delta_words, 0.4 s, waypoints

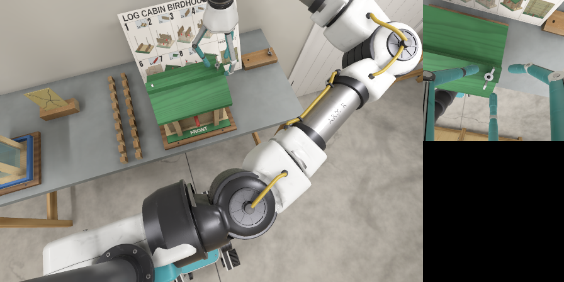R 9 540 464, 0 100 1, 100 0 0, 59, tips 0 -36 200, 31 18 200, -31 18 199. Base. Camera 792, -3 93 36, 100 3 0

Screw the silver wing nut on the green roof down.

R right 29 up 2 away 18 tipnear 1 open 1t500500500i500500500m500500500 B500500500
